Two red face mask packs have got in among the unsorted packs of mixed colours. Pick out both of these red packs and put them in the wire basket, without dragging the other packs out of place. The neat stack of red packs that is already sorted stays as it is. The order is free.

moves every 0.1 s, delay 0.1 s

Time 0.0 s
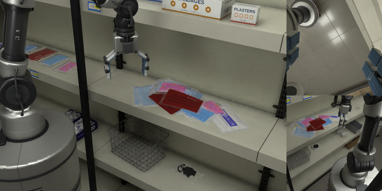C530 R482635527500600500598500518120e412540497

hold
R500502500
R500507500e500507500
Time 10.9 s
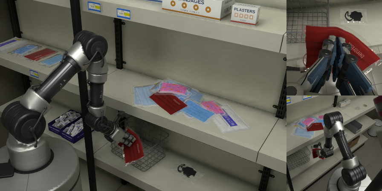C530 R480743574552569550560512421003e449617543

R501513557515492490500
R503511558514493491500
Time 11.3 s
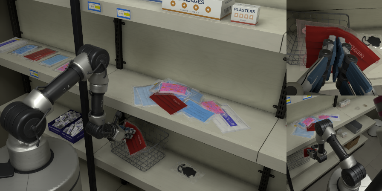C530 R481749597554552567569518430003e447634555

R508519554507495496500
R510524551504496498500
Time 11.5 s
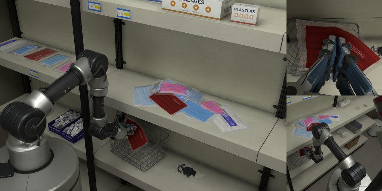C530 R483753608553546571572520434003e446641559

R511530549500496500500
R511535545497496502500
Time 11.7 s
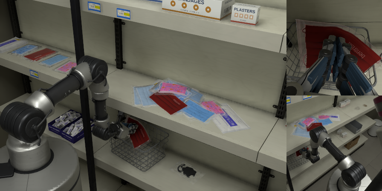C530 R485759619551545573574520436003e445649561

R511539540495497503500
R510541536494498504500
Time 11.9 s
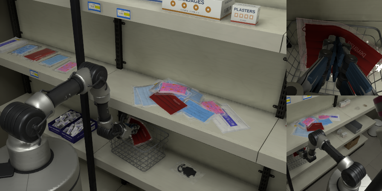C530 R487767627549549573575520437003e444657563

R508540530493498504500
R506536524493498504500
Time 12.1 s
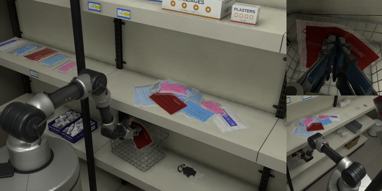C530 R488776634546553571575519437003e443665563

R505526516495499503500
R503517511497500502500
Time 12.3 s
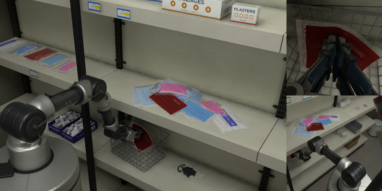C530 R489783637544557569575518437003e442671563

R502508506498500501500
R501503503499499500531
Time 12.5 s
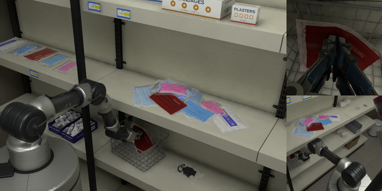C530 R490785639544559568575518436003e442674563

hold
R501499499500500500500
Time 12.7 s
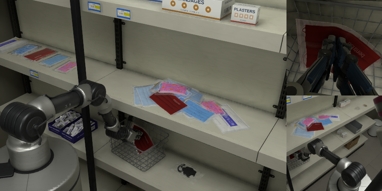C530 R490785639543559568575518437008e442674563

hold
hold
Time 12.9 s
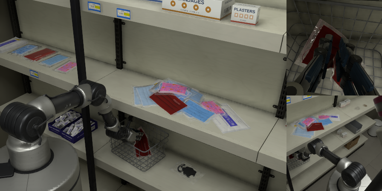C530 R490785639544559568575518436023e442674563

hold
hold
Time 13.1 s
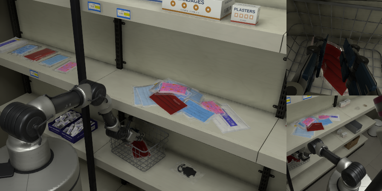C530 R490785638544559568575518436034e442674563

hold
hold
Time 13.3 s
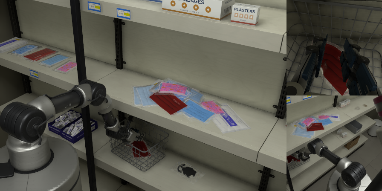C530 R490785638544559568575518436034e442674563

hold
hold
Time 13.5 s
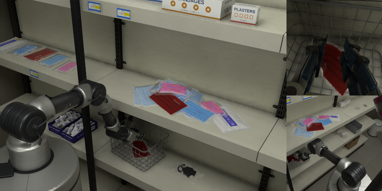C530 R490785638544559568575518436034e442674563

hold
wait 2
R497492493500500500512
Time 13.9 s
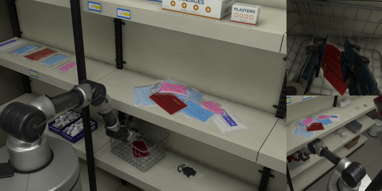C530 R490784638544559568575518436034e442674563

R493483484499501501500
R490473474
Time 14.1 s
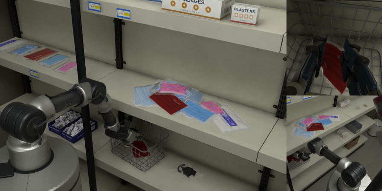C530 R489781635544559568575518436038e442668564

R488469467498501501500
R487467461498502501500
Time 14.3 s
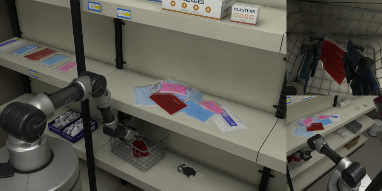C530 R486775629544560567574518435046e443659563

R486467458497502502500
R486467455497502502500
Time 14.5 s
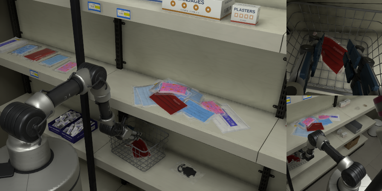C530 R483768620544562565573517434046e444648562

R488468456497503502500
R488469456496503503500
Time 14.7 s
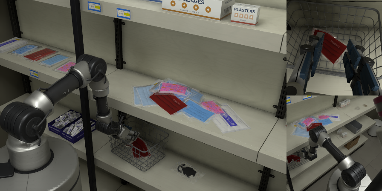C530 R480761611544564563572517432046e444639559

R488467455495503503500
R490465456495503503500
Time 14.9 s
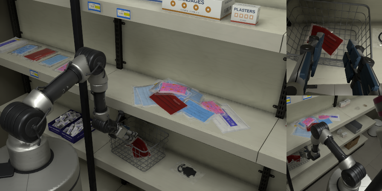C530 R477753599544568559569516430046e444630556

R492464458494504503500
R494461459494504504500
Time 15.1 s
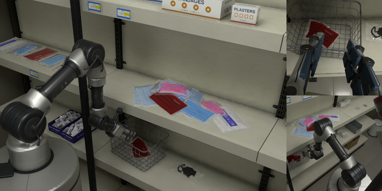C530 R476747592544570556568515428046e443620551

R495459461494504504500
R498456464493504504500
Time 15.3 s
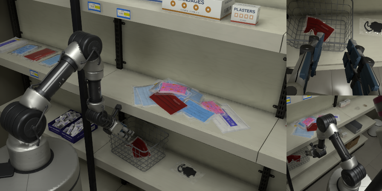C530 R475738584544574552565514426046e441609544

R501454468493504505500
R505451472493504505500
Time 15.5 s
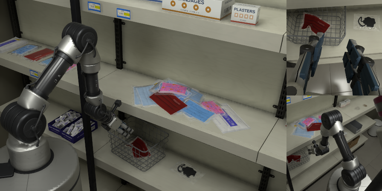C530 R475729578542577547563512423046e437598536

R508450475492504505500
R512449479492504505500
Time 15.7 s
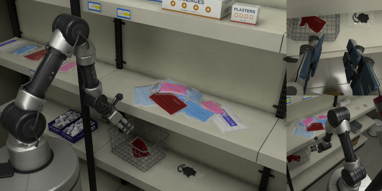C530 R476718572541581542560510421046e431589526

R515448484493503505500
R520448489493503505500
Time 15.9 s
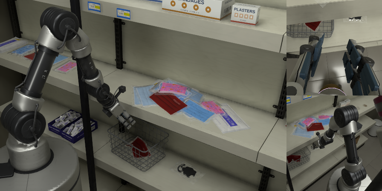C530 R480705568538585536558508419046e425582517

R525449494492503506500
R530452500492502506500
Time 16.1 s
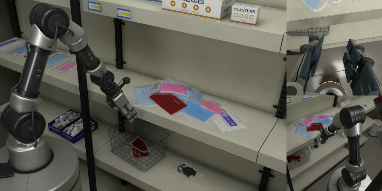C530 R483697567536588531556507418046e420579512

R536457506493501507500
R542468514493500507500
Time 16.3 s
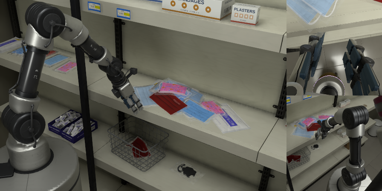C530 R490688568532591526555505417046e420578510

R547479521493500507500
R548495527493500507500
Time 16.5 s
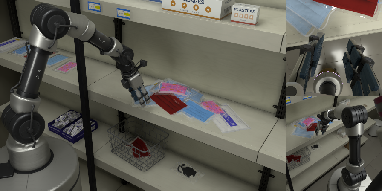C530 R502683574525595521555503417046e427582514

R546507528494499506500
R541517527495499505500
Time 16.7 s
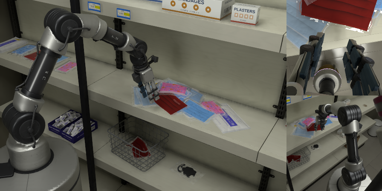C530 R509684578521596517556503417046e436589521

R535521523497500504500
R525520517498500502500
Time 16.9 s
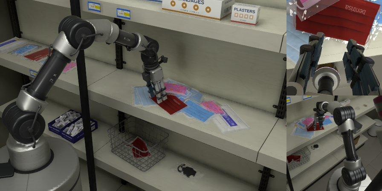C530 R517689583517597514556502417046e444598527

R517515511499500501500
R508508506
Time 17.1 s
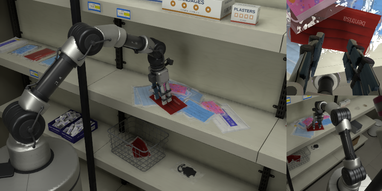C530 R521692586516598513556502417046e448603530

hold
hold
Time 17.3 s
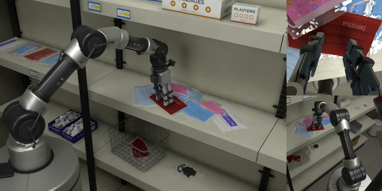C530 R521693586516598513556502417046e449604530

R500500500500500500500
hold
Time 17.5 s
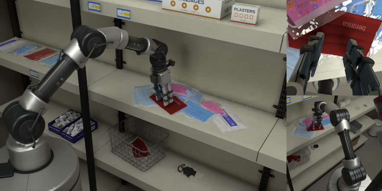C530 R521693586516598513556502417046e449604530

hold
R499501500
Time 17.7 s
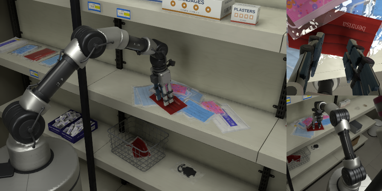C530 R521693586516598513556502417046e449604531

R499504499
R499506499
